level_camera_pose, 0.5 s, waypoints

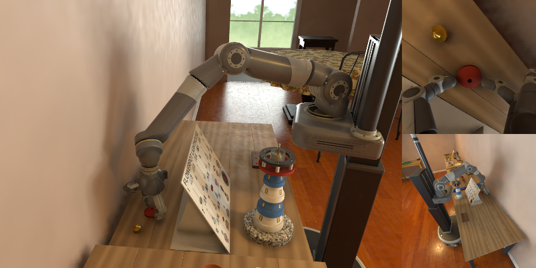R -175 742 887, -2 100 3, -57 -4 82, 51, tips 0 -39 160, 30 124 158, 0 36 162, -30 125 157. Base. Camera 759, 0 43 90, 100 -1 0
R456685472498600503443496582051t500500500i500500500m500500500r500500500 B500500500

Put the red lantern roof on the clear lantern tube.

R456688472498600503443496582051i500501499
